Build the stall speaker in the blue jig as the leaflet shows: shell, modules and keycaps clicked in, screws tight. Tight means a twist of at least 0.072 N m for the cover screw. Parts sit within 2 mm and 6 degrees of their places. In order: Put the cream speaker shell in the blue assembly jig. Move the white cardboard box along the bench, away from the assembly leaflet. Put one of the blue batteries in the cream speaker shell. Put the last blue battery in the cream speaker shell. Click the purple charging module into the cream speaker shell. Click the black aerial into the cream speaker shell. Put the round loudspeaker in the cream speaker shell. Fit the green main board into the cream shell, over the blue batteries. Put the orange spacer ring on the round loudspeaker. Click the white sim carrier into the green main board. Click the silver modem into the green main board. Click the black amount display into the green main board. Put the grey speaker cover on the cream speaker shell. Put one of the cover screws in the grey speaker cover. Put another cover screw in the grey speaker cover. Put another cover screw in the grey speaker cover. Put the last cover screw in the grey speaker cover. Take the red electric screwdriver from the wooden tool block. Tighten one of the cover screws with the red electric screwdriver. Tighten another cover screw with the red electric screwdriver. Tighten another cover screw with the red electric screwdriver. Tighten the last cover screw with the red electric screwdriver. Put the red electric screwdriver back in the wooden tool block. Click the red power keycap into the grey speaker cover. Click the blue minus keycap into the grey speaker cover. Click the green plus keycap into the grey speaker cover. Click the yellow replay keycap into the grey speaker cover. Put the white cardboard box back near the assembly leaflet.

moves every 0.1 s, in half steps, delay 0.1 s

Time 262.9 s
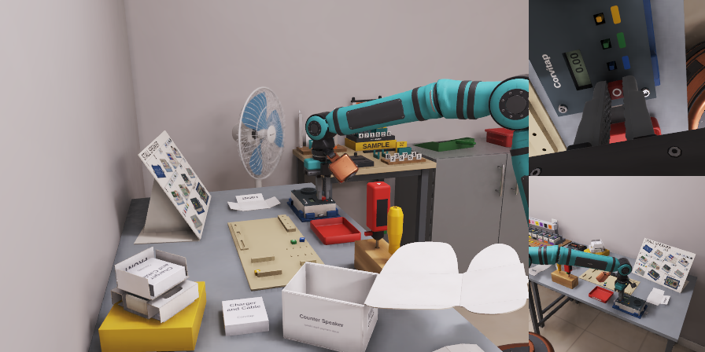C515 R547615601500600500598500520013

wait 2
R502506500
R502510500
R502514500
R502518500
R502510500
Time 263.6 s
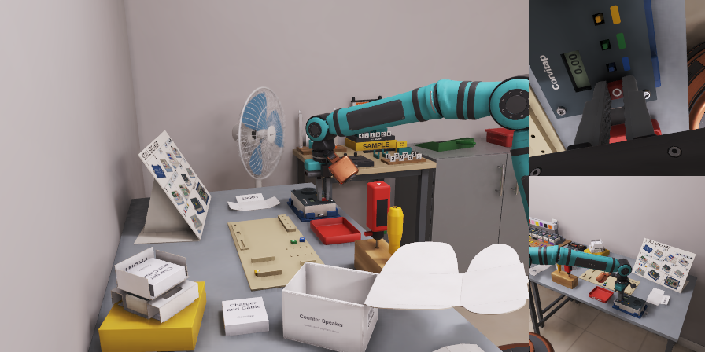C515 R547615601500600500598500520013

R502500500
hold
hold
hold
R502498498500500502510
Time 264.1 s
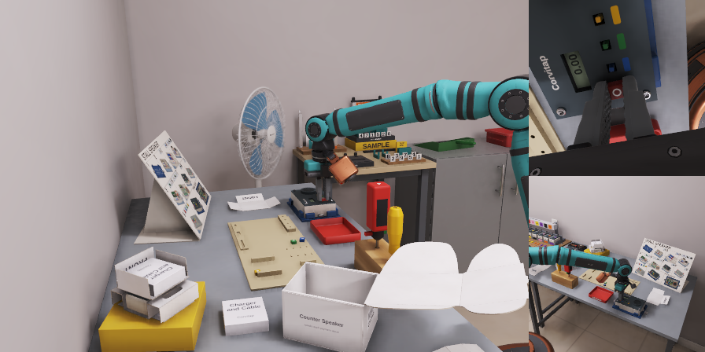C515 R547615601500600500598500520013

R502498498500500502505
hold
hold
hold
